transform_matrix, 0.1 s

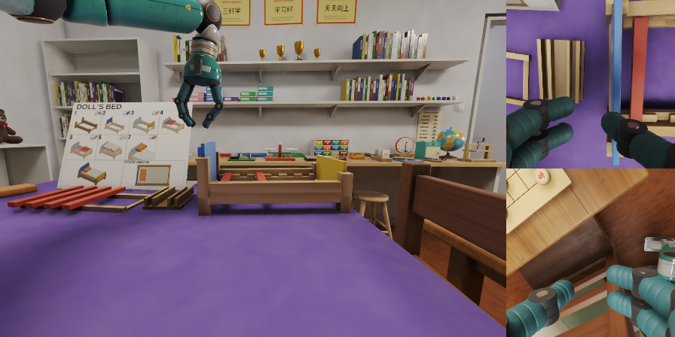R 375 -293 970, 9 0 -100, -100 0 -9, 25, tips 0 -22 145, 12 21 146, -12 21 147. L 531 459 986, -6 9 -99, 52 -84 -10, 21, tips 0 17 144, 12 -21 146, -12 -21 146. Base. Head 34 9. Camera 170 52 948, 82 56 -15, 56 -83 0
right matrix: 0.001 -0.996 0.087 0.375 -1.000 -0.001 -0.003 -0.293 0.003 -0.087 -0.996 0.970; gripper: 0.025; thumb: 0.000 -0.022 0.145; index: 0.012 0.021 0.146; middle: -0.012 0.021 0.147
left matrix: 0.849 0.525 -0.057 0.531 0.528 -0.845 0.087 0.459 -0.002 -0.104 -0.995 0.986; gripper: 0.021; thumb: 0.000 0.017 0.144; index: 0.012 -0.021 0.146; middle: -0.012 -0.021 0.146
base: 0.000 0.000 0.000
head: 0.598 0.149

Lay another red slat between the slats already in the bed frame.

right matrix: 0.001 -0.996 0.087 0.375 -1.000 -0.001 -0.004 -0.293 0.004 -0.087 -0.996 0.970; index: 0.012 0.020 0.146
left matrix: 0.863 0.504 -0.043 0.508 0.505 -0.861 0.055 0.489 -0.009 -0.069 -0.998 0.982; gripper: 0.017; thumb: 0.000 0.013 0.142; index: 0.012 -0.018 0.145; middle: -0.012 -0.017 0.145
